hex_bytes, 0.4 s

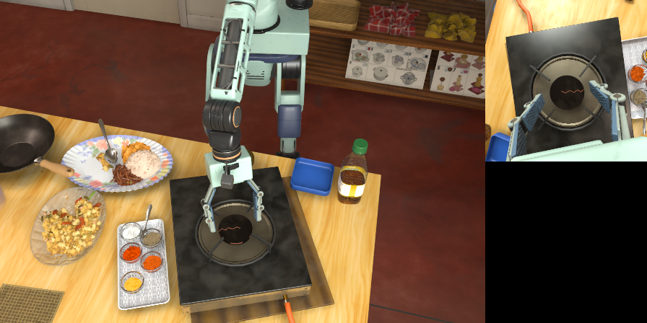R -22 983 723, 8 96 -26, -96 0 -28, 101. Camera 1113, 0 73 68, 100 0 0

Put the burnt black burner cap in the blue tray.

7B780290280080080044F
